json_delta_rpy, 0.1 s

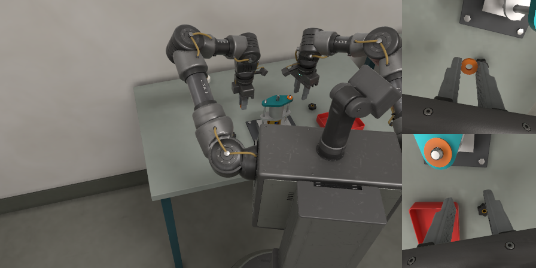R 576 3 157, 1 0 -100, 80 59 1, 38. L 509 229 141, 0 0 -100, -94 -34 0, 21. Base. Camera -578 223 1172, 66 11 -74, 12 -99 -4

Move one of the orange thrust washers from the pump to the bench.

{"right": {"position": {"x": -11.2, "y": 11.0, "z": 14.1}}, "left": {"position": {"x": 2.2, "y": 13.2, "z": -21.7}, "grip": 0.12}}
